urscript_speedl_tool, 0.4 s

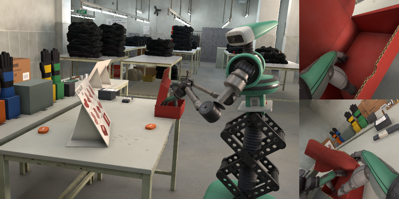R 201 378 2154, -15 18 -97, -99 0 16, 96, tips 15 -12 123, 21 107 123, 5 108 125, -13 109 121, -28 104 102. L 157 511 1948, -7 100 -5, 79 3 -62, 96, tips 15 13 123, 21 -106 124, 4 -105 125, -12 -107 122, -28 -104 102. Base. Camera 1305, 1 21 98, 100 -5 0

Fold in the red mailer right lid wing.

speedl(in_tool([0.001, -0.060, 0.088, 0.00, 0.00, 0.00]), a=5) # right
rq_move(0) # right
set_thumb([0.000, 0.000, 0.000]) # right
set_index([0.002, -0.004, 0.000]) # right
set_middle([0.000, 0.000, 0.000]) # right
set_ring([0.000, 0.000, 0.000]) # right
set_little([0.000, 0.000, 0.000]) # right
speedl(in_tool([0.000, 0.000, 0.000, 0.00, 0.00, 0.00]), a=5) # left
rq_move(0) # left
set_thumb([0.003, 0.001, -0.001]) # left
set_index([0.000, 0.000, 0.000]) # left
set_middle([0.000, 0.000, 0.000]) # left
set_ring([0.000, 0.000, 0.000]) # left
set_little([0.000, 0.000, 0.000]) # left
set_base([0.000, 0.000, 0.000])
